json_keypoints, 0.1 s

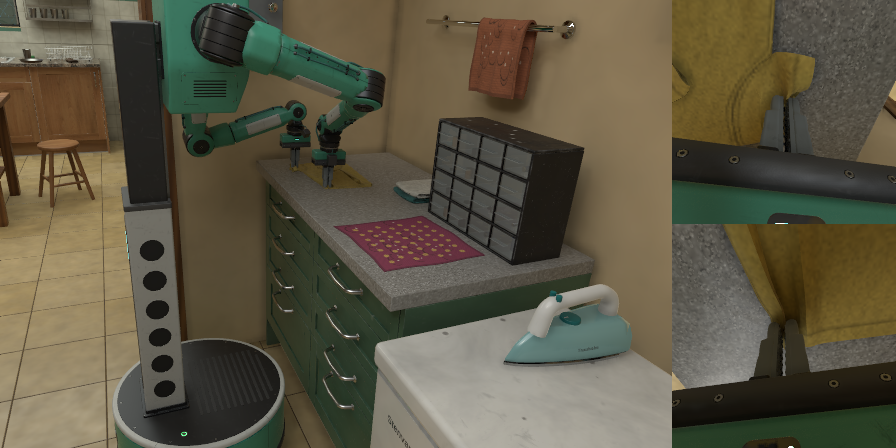R 489 120 926, -2 0 -100, 100 -6 -2, 4. L 446 352 934, 0 0 -100, -100 6 0, 3. Base. Camera -186 -1489 1485, 38 85 -38, 92 -39 5
{"right": {"points": [491.1, 120.8, 1045.8, 476.4, 120.9, 926.1, 500.7, 119.4, 925.6]}, "left": {"points": [446.3, 352.0, 1053.6, 434.8, 352.8, 933.6, 457.8, 351.4, 933.6]}, "base": [0.0, 0.0, 0.000]}

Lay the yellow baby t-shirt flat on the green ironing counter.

{"right": {"points": [497.2, 120.8, 1050.7, 478.5, 121.2, 931.4, 504.1, 119.6, 930.2]}, "left": {"points": [453.4, 351.3, 1066.4, 443.1, 351.8, 946.5, 463.0, 350.7, 946.4]}, "base": [0.0, 0.1, 0.001]}
